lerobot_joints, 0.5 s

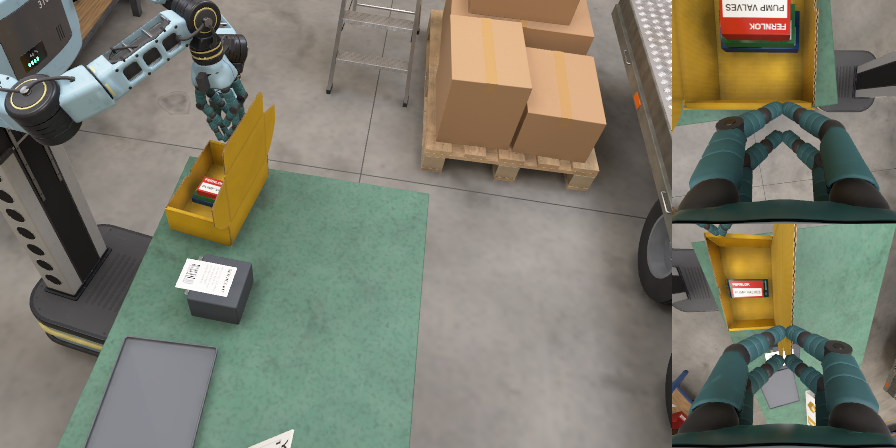R joints 96 13 -75 70 82 -102 56, 559 -39 344, 16 0 -99, 99 0 16, 0, tips 19 -5 132, 19 9 132, -19 8 131, -19 -8 131. L joints 41 46 -52 104 73 -82 45, 453 142 101, 0 -34 -94, -100 1 0, 0, tips 19 4 131, 19 -8 131, -19 -8 131, -19 5 131. Torso joints 799. Base. Camera 995 -854 1135, -14 61 -78, 96 29 6
{"right_j1.pos": 95.8, "right_j2.pos": 12.7, "right_j3.pos": -74.8, "right_j4.pos": 69.8, "right_j5.pos": 81.6, "right_j6.pos": -102.3, "right_j7.pos": 55.6, "right_grip.pos": 0, "right_thumb_x.pos": 18.5, "right_thumb_y.pos": -5.1, "right_thumb_z.pos": 131.7, "right_index_x.pos": 18.6, "right_index_y.pos": 9.2, "right_index_z.pos": 131.5, "right_middle_x.pos": -18.6, "right_middle_y.pos": 8.0, "right_middle_z.pos": 131.2, "right_ring_x.pos": -18.6, "right_ring_y.pos": -7.7, "right_ring_z.pos": 130.9, "left_j1.pos": 41.2, "left_j2.pos": 45.6, "left_j3.pos": -52.2, "left_j4.pos": 103.9, "left_j5.pos": 72.7, "left_j6.pos": -81.9, "left_j7.pos": 44.6, "left_grip.pos": 0, "left_thumb_x.pos": 18.5, "left_thumb_y.pos": 4.5, "left_thumb_z.pos": 131.0, "left_index_x.pos": 18.6, "left_index_y.pos": -8.3, "left_index_z.pos": 131.0, "left_middle_x.pos": -18.6, "left_middle_y.pos": -7.9, "left_middle_z.pos": 130.8, "left_ring_x.pos": -18.6, "left_ring_y.pos": 4.8, "left_ring_z.pos": 131.0, "t1.pos": 799.4, "forward.pos": 0.0, "left.pos": 0.0, "turn_left.pos": 0.0}

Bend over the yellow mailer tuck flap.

{"right_j1.pos": 93.4, "right_j2.pos": 10.1, "right_j3.pos": -76.3, "right_j4.pos": 64.4, "right_j5.pos": 78.4, "right_j6.pos": -98.2, "right_j7.pos": 52.5, "right_grip.pos": 0, "right_thumb_x.pos": 18.5, "right_thumb_y.pos": -1.3, "right_thumb_z.pos": 129.8, "right_index_x.pos": 18.6, "right_index_y.pos": 2.7, "right_index_z.pos": 129.8, "right_middle_x.pos": -18.6, "right_middle_y.pos": 2.9, "right_middle_z.pos": 129.5, "right_ring_x.pos": -18.6, "right_ring_y.pos": -2.6, "right_ring_z.pos": 129.3, "left_j1.pos": 39.8, "left_j2.pos": 44.9, "left_j3.pos": -53.1, "left_j4.pos": 102.5, "left_j5.pos": 71.0, "left_j6.pos": -79.8, "left_j7.pos": 44.5, "left_grip.pos": 1, "left_thumb_x.pos": 18.6, "left_thumb_y.pos": -13.6, "left_thumb_z.pos": 119.6, "left_index_x.pos": 18.6, "left_index_y.pos": 19.6, "left_index_z.pos": 113.7, "left_middle_x.pos": -18.6, "left_middle_y.pos": 20.0, "left_middle_z.pos": 113.6, "left_ring_x.pos": -18.6, "left_ring_y.pos": -23.3, "left_ring_z.pos": 112.0, "t1.pos": 799.2, "forward.pos": 0.0, "left.pos": 0.0, "turn_left.pos": 0.0}
